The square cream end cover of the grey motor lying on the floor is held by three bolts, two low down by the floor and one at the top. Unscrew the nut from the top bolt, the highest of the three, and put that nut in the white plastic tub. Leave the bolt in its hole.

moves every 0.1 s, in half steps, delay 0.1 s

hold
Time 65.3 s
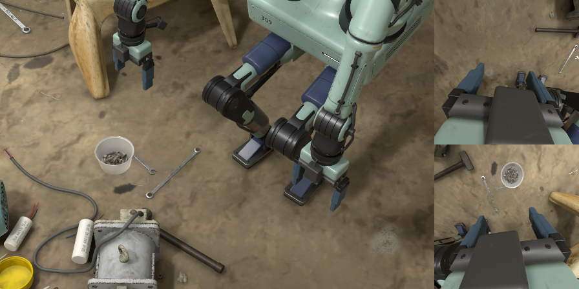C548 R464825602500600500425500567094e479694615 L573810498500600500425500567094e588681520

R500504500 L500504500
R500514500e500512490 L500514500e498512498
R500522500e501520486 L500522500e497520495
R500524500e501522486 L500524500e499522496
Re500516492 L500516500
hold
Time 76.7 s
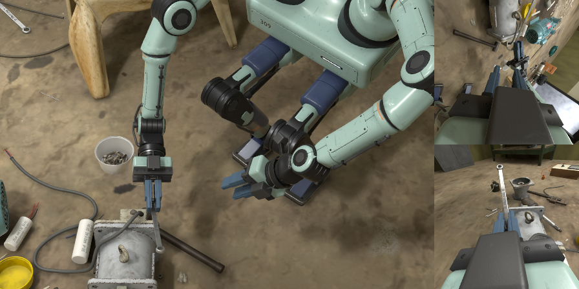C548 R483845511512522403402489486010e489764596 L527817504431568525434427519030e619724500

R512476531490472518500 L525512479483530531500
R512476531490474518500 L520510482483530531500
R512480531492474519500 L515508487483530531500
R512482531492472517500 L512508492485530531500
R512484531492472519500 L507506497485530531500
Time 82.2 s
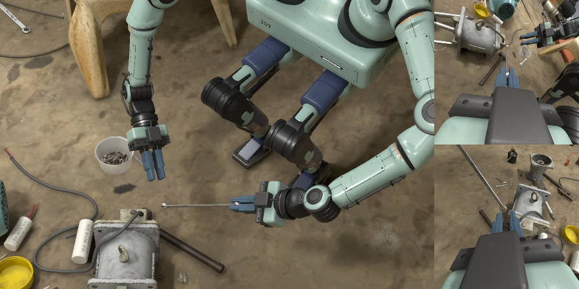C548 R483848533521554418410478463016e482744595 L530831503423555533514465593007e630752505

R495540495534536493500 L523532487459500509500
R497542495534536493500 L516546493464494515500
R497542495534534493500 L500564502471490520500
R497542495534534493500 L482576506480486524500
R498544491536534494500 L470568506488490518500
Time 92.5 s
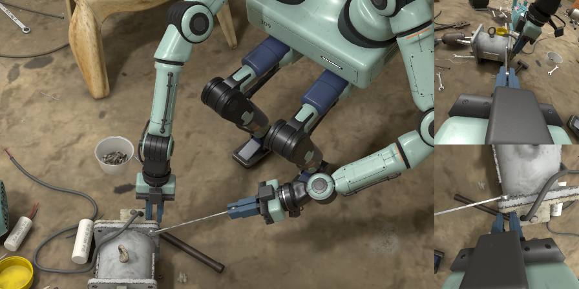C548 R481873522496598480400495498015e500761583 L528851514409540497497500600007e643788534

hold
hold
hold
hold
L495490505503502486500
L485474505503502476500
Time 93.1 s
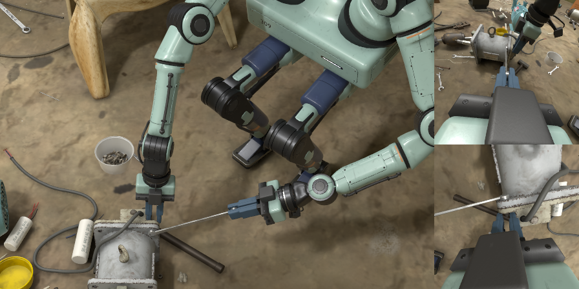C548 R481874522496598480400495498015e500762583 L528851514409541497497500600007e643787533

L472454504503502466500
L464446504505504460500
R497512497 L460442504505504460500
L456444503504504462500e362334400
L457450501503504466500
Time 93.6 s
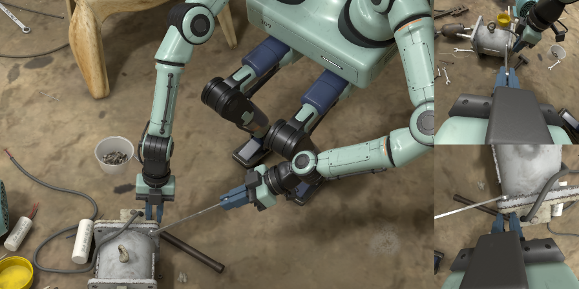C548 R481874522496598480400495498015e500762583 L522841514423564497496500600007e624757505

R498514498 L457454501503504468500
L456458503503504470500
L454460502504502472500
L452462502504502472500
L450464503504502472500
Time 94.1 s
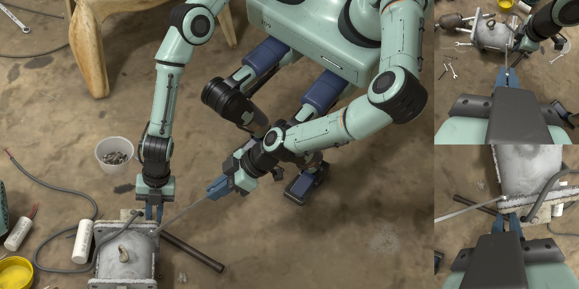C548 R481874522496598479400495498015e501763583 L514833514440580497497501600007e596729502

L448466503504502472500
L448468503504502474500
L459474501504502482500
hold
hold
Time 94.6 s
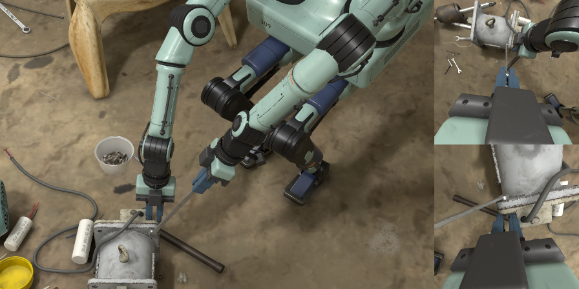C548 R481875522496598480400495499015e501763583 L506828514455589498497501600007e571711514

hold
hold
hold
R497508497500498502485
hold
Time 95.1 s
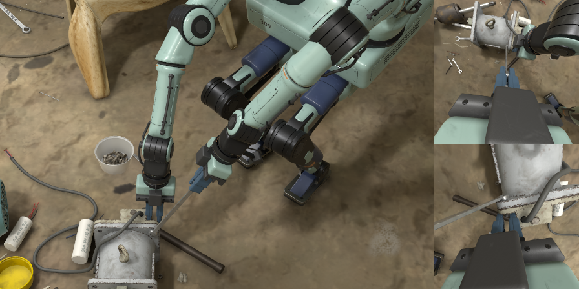C548 R481875522496598480400495498012e501763583 L506827514455589498497501600007e570711515

hold
hold
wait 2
L491498504504502499500
L479492504504502491500
L468488505503502484500
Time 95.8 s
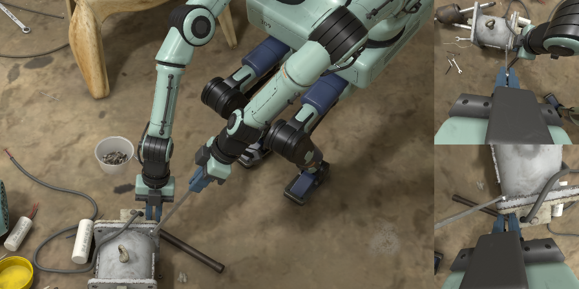C548 R481875522496598480400495498012e501763583 L505827514457590498497501600007e567709517

L458484505502502480500
L454484504503500478500
L451482501503500478500
L449484501503502478500
L447484501503502478500
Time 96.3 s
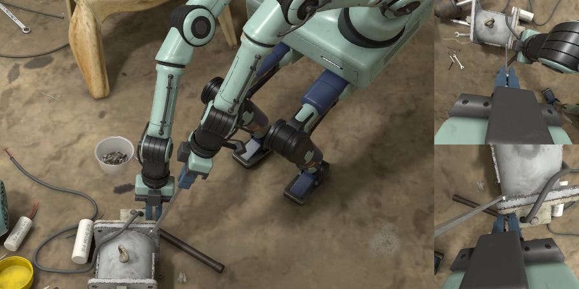C548 R481875522496598480400496498012e501763583 L497824513472596499497501600007e547706542

L454488502502502482500
hold
L483496504
hold
hold
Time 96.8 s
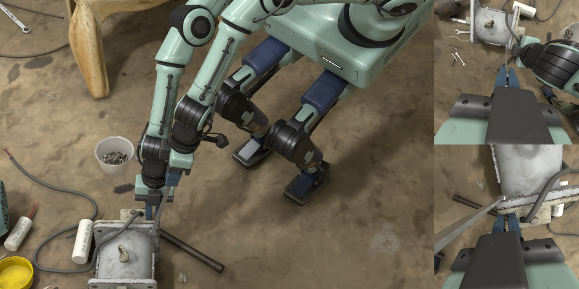C548 R481875522496598480400496498012e501763583 L492822513481598498497501600007e541711551

L495498503503500503500
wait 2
L481496502503500495500
L467494501505500487500
L454494502504500480500
L449494501503502478500
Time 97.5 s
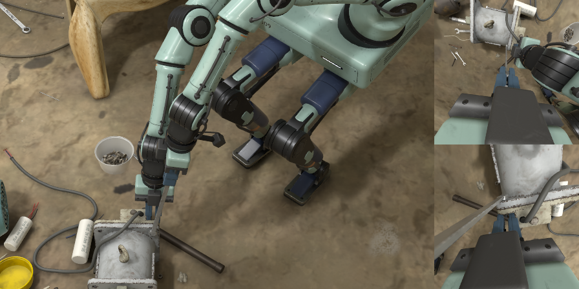C548 R481875522496598480400496498012e501763583 L489822513486599499497501600007e539716553

L450496503503502478500
L454498502502500480500
L469498503503500486500
hold
hold
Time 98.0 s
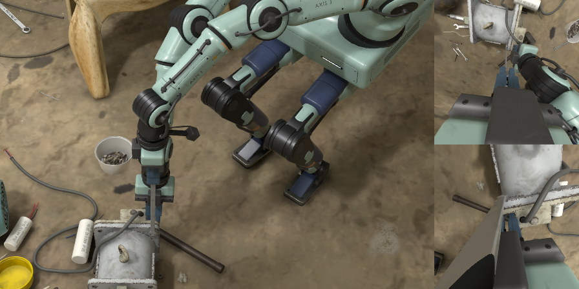C548 R481875522496598480400496499012e501763583 L481821513501600499497501600007e538734551

hold
L497500503
hold
R500506498500498502510
R502504500500498502505
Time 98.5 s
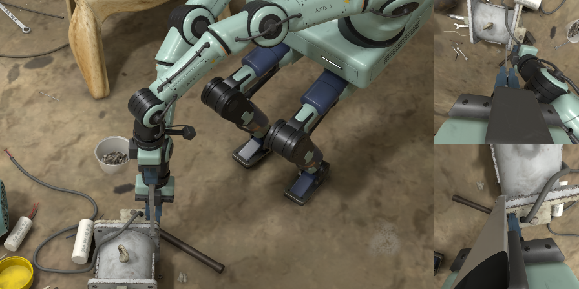C548 R482875522497598480400496499020e501763583 L481821513502600499497501600007e538734551

R494502501
hold
R496498501
R496492501
R496486501
R496480501
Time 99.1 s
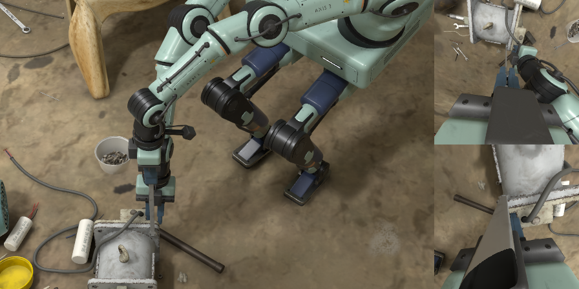C548 R481875522497598480400497499017e500763583 L481821513502600499497501600007e538734551

R495478503
hold
hold
hold
hold
R496478501494498507500
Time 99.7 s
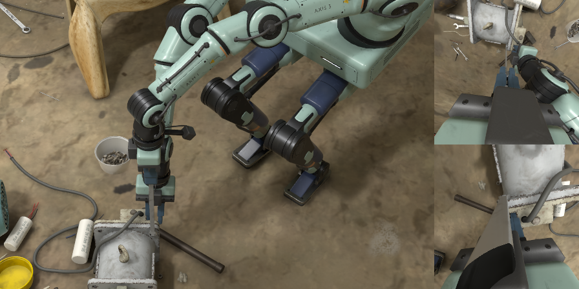C548 R481875522497598479400497498018e500762583 L481821513502600499497501600007e538734551

R497480503488498510500
R497480503482498508500
R497480503480498508500
R497482503478496505500
R497482503479496504500
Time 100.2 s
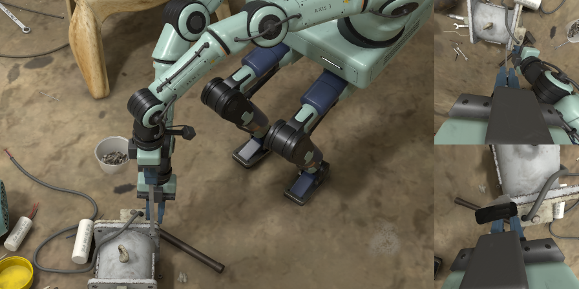C548 R481875523495595469400494499018e497758584 L481821513502600499497501600007e538734551

R497482503483496502500
hold
hold
hold
hold
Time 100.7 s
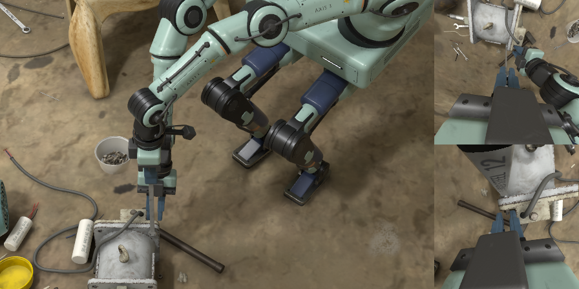C548 R481872523495593462400494498017e495755584 L481821513502600499497501600007e538734551

R498496500502498502483 L510500502504500509500
R498494500503500503500 L524502501502500517500
R504494501506500501500 L542502503503500525500e496392520
R508496500513500499500 L558506505503500533500
R508498500517500498500 L572510506502500537500
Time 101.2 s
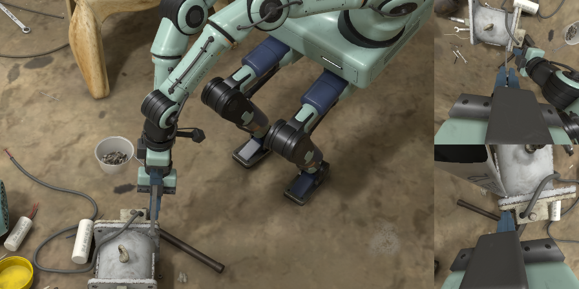C548 R481871523494594465400493498000e496753582 L486822513489599499497501600007e538720554

R509498498521502496500 L580518507502500539500
R508500500521502496500 L582522508502500539500
R508500500519502496500 L576526508503502533500
R508500500517500498500 L565528510505502526500
R506500499515500499500 L554526508504504521500
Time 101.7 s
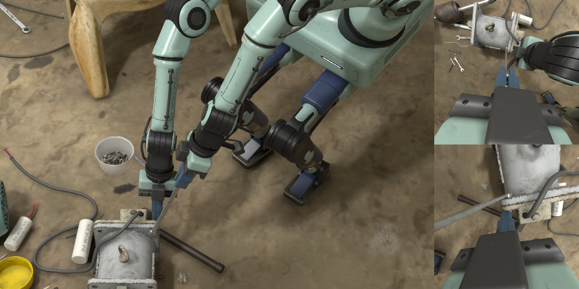C548 R483871523496598478400495498000e498756582 L500825514462593498496501600007e556705530

R506500499513500499500 L548524506504504521500
R504500499 L548526504503504523500
R502500498 L551530503504502529500
R500510498502500498500 L543524501504502528500
R496526499
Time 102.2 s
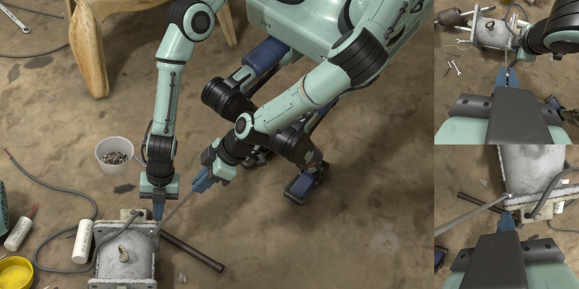C548 R484871523496599484400496498000e500758581 L509830514447585497497501600007e586722505

R496538501
R496546501
R505548503
R500502500500500500510 L498502500500500500500
R500502500500500500505
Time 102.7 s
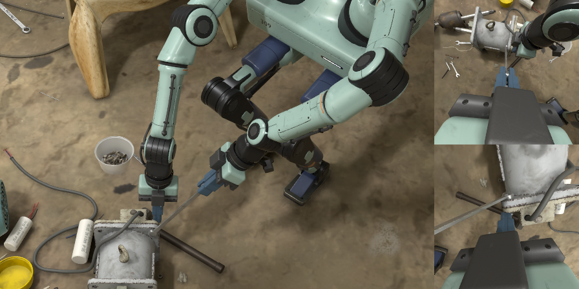C548 R485873523498599485400498497010e502762581 L510830514444583497497501600007e590725503

hold
hold
hold
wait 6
R506502501 L502502500504502501500
R508500502 L504502501506502501500
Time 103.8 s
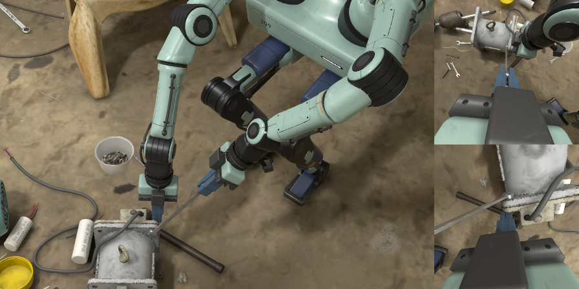C548 R484873523497599485400497498000e502761581 L510831514444583497497501600007e590725503

R508510502 L504502501
R502524502
R500538502
R497548503
R507548504
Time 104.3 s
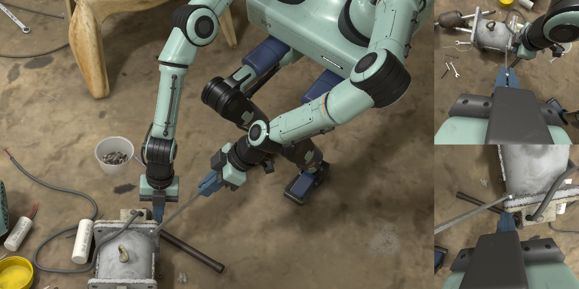C548 R484873523497599485400497497000e502762581 L511831514443582498497501600007e591726503

R498502500 L500502500500500500500
hold
hold
hold
hold
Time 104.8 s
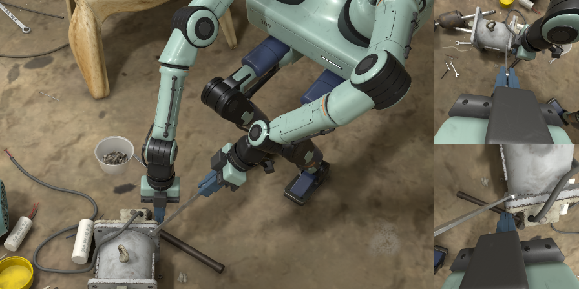C548 R485874523498599485400498497000e503763581 L511831514443582497496501600007e592726503

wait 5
R496486499499502504500 L500500502502502498500
R496476501499502504516 L502502502504502501500
R491476502497502505500 L517514506504504509500
R481482502495502505500 L533528507504504521500
R481492502493502503500 L550544507502504535500
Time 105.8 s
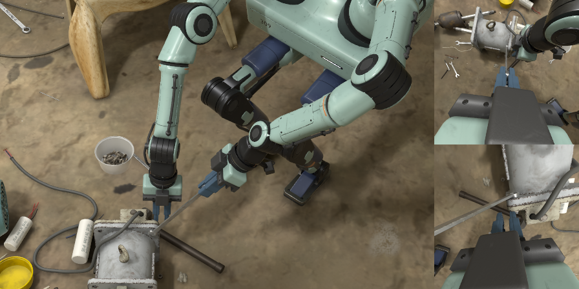C548 R484871523496599484400496498016e500757581 L512832514441581498497501600007e598731502

R485498501493500503500 L558556507503502544500
R484498500493500503500 L558564505502502548500
R484498499 L556568504501502549500
R488502497496500501500 L551572503501502549500
R492504498 L549578502501502549500
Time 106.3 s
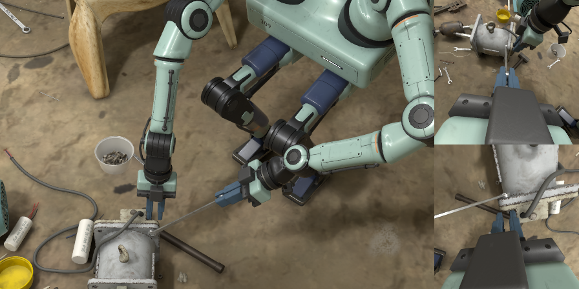C548 R481871523495598480400494499016e498756582 L523843514419559498497500600008e634769513

L542582503500502547500
L540586507500502545500e513636656
L532582511499502541500e473586594
L525570509500502537500e447544536
L515550505500502529500e444518496
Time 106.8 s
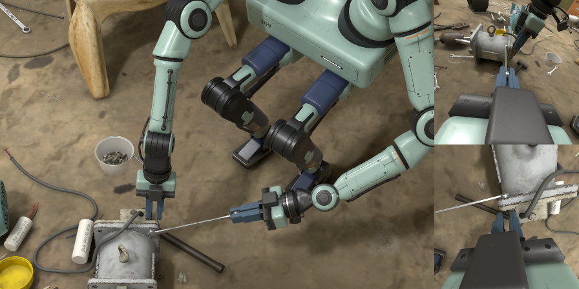C548 R481871523495598480400495499015e498757582 L531859514405530498497499600008e639795541

L508534500500502520500e449506483
L504518499e465500482
Le481496486
hold
hold
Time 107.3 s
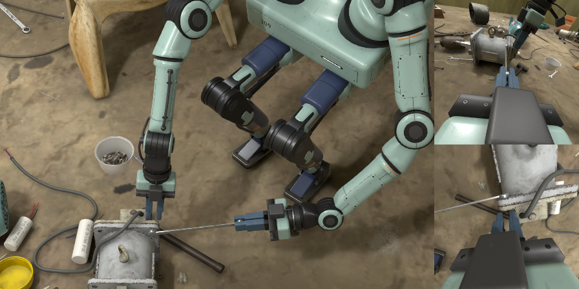C548 R481871523495598480400495499015e498757582 L532864514402519497497499600007e632796539

hold
hold
R496500499500498502485
R500496500
R510496500502500500500
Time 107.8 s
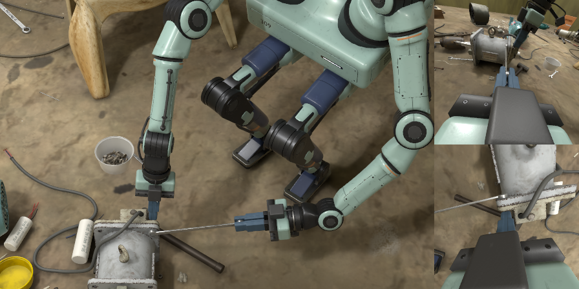C548 R481871523495598479400494498000e498757582 L532864514402519497497499600007e632796539

R516498500504500499500
R520502500507500497500
R520508500509500496500
R516516500
R507522497
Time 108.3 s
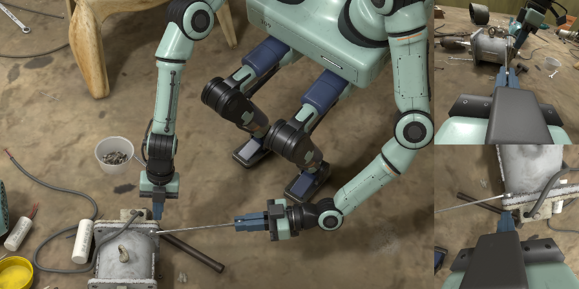C548 R484871523496599483400496498000e500758581 L532864514402519497497499600007e632796539

R496522499
R485518501
R484520500
R482524500
R482528500
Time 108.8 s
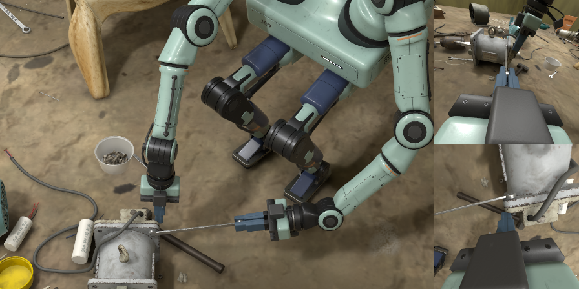C548 R484874523498599484400497498000e503763582 L532864514402519497497499600007e632796539

R484530500
R496524501
R507512504 L502500500500504500500
R512476503
R511448505 L502500502
